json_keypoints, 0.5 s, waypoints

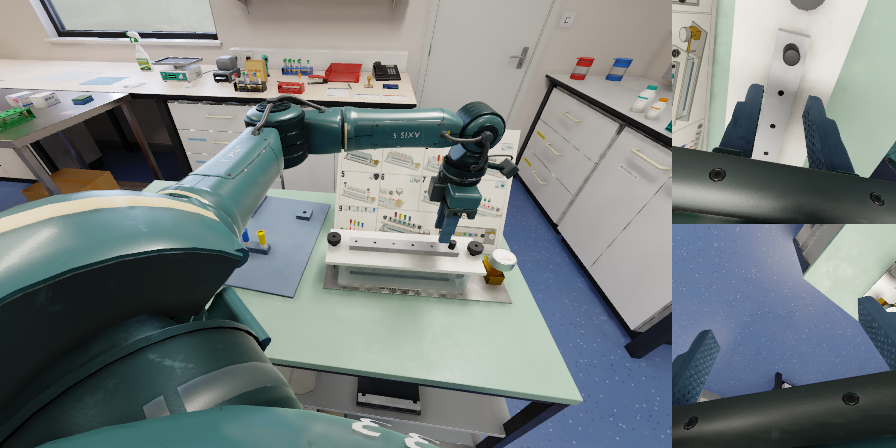R 398 -128 442, 0 0 -100, 0 100 0, 110. L 527 224 146, 0 0 -100, -75 -66 0, 32. Base. Head 47 40. Camera 87 61 513, 52 56 -64, 74 -68 0
{"right": {"points": [397.7, -128.0, 562.0, 397.4, -192.7, 441.8, 397.7, -62.7, 442.1]}, "left": {"points": [526.8, 223.4, 266.2, 507.5, 206.2, 146.1, 546.8, 241.0, 146.3]}, "base": [0.0, 0.0, 0.000], "head": [0.827, 0.699]}

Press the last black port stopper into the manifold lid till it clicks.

{"right": {"points": [396.9, -126.7, 562.4, 396.7, -191.5, 442.3, 397.0, -61.5, 442.5]}, "left": {"points": [388.9, 371.3, 263.1, 367.8, 354.6, 143.3, 408.4, 387.8, 143.0]}, "base": [-0.1, 0.1, 0.000], "head": [0.825, 0.699]}
